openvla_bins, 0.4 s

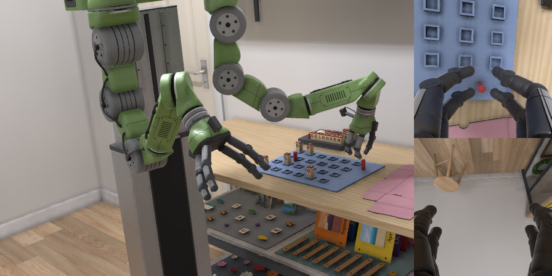R 62 88 1225, 52 79 -34, 77 -25 59, 126, tips 18 -74 147, 18 74 147, -18 74 147, -18 -74 147. L 515 44 1955, 0 83 56, 71 -40 59, 23, tips 18 20 147, 18 -20 147, -18 -19 146, -18 19 147. Base. Camera 1518, -10 -95 -28

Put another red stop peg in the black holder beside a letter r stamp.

128 128 128 128 128 128 255 128 128 128 128 128 128 128 128 128 128 128 128 130 141 132 128 128 128 47 128 128 128 128 128 128 128 128 128 128 128 128 128 128 128
